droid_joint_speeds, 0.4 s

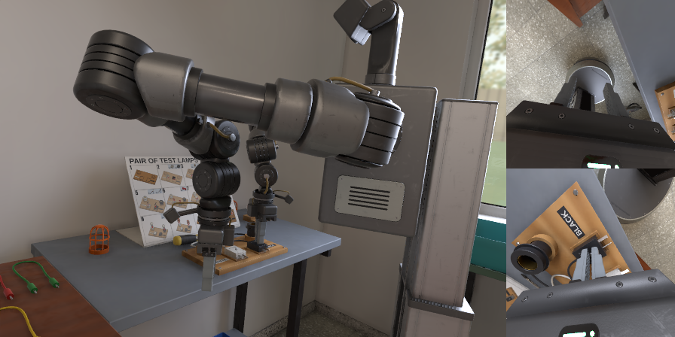R joints 97 20 -121 136 -65 -16 157, 343 -174 51, 0 0 -100, -69 72 0, 6. L joints 100 28 -118 143 -69 -13 41, 336 213 83, 0 0 -100, 35 -94 0, 50. Torso joints 746. Base. Camera 62 834 403, 30 -95 -12, -95 -31 9

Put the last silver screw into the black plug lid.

[0.00, 0.00, 0.01, -0.01, -0.01, 0.01, 0.11, 1.00, 0.00, 0.00, 0.00, 0.00, 0.00, 0.00, 0.00, 0.54, 0.000, 0.000, 0.000, 0.000]
